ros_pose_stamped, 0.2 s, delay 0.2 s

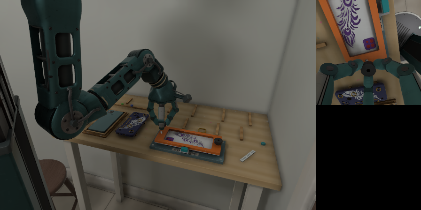R 331 76 81, 0 1 -100, -100 1 0, 22, tips 0 -19 152, 17 10 152, -16 9 152. Base. Camera 28 -495 483, 40 80 -46, 89 -45 0
pose: {position: {x: 0.3312, y: 0.0758, z: 0.0810}, orientation: {x: -0.702, y: 0.712, z: 0.001, w: 0.003}}
gripper: {position: 0.0216}
thumb: {thumb_x: 0.0000, thumb_y: -0.0191, thumb_z: 0.1519}
index: {index_x: 0.0166, index_y: 0.0096, index_z: 0.1521}
middle: {middle_x: -0.0164, middle_y: 0.0095, middle_z: 0.1519}
base: {forward: 0.0000, left: 0.0000, turn_left: 0.000}

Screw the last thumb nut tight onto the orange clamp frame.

pose: {position: {x: 0.3323, y: 0.0807, z: 0.0808}, orientation: {x: -0.702, y: 0.712, z: -0.001, w: 0.002}}
gripper: {position: 0.0067}
thumb: {thumb_x: 0.0000, thumb_y: -0.0104, thumb_z: 0.1479}
index: {index_x: 0.0044, index_y: 0.0031, index_z: 0.1456}
middle: {middle_x: -0.0044, middle_y: 0.0031, middle_z: 0.1456}
